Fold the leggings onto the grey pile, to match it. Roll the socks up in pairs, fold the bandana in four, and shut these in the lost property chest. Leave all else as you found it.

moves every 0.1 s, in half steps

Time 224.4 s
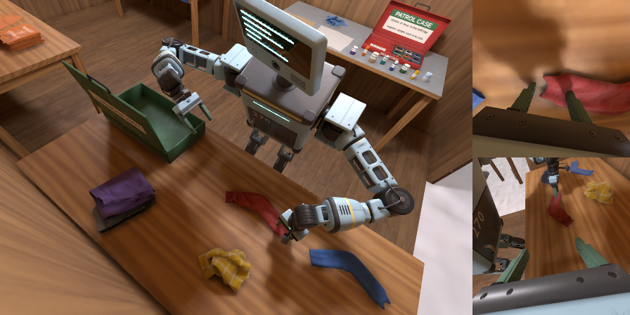C554 R481676416563564456441503419090e436653515 L574734328494600507440490579059e652666335

L500504500
L500504500
L500504500
L500506500
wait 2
L499504501501500501493
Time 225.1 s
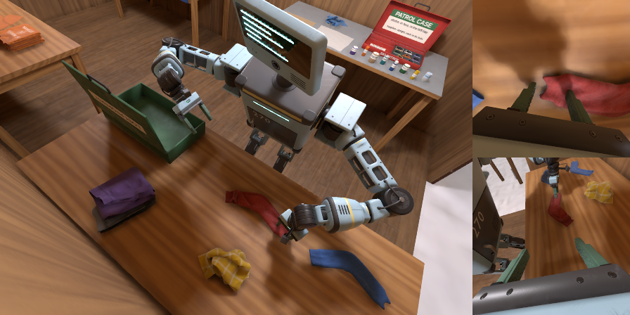C554 R481676416563564456441503419090e436653515 L574734328494600507439491579059e652666335

L497504503504502501500
L496504507504502501493
L495504509
L493502510504500501494
L493502510506500503500
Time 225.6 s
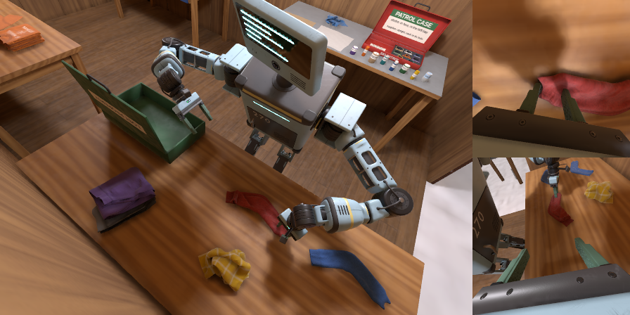C554 R481676416563564456441503419090e436653515 L573734329494599509440489579042e651666335

L495502506504500504495
L495502506504502504500
L496502507506502503494
L495504509507500504500
L495502509506500505493
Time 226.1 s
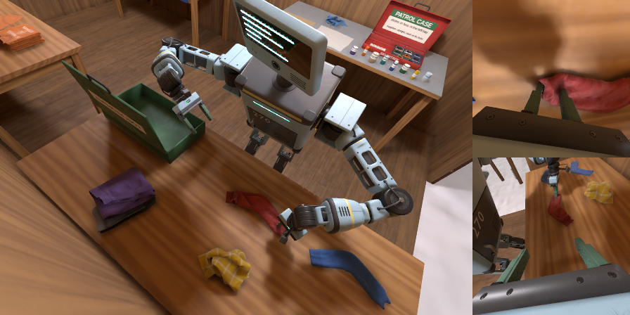C554 R481676416563564456441503419090e436653515 L572734330491599512440485579033e652667335

L493502510506500505500
L493502507509500505494
L495502506510500507500
L496502504510500507494
L493502507512500508500
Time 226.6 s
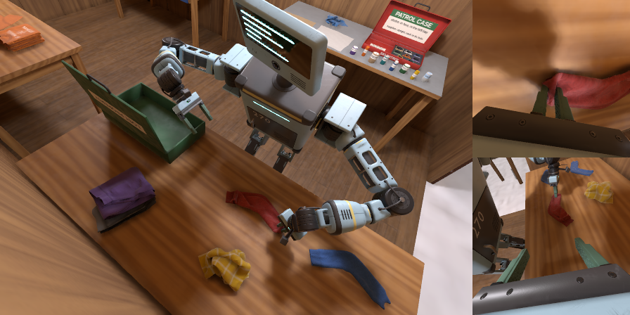C554 R481676416563564456441503419090e436653515 L571734332486597520441476577015e653667336

L495502506515500511495
L496502507519502515500
L497502503516500512495
L497502503509500505495
hold
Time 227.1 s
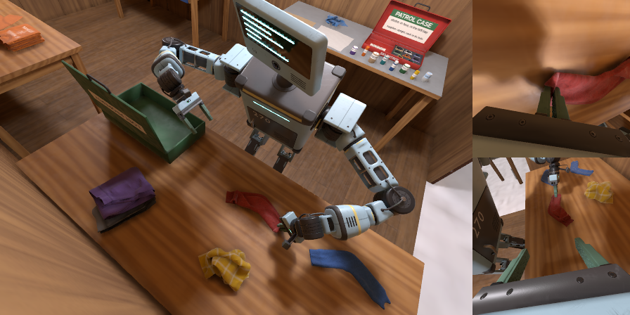C554 R481676416563564456441503420090e436653515 L570734333478593530444462574006e655668337

hold
hold
L499502501499500501490
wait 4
L500504500
hold
hold
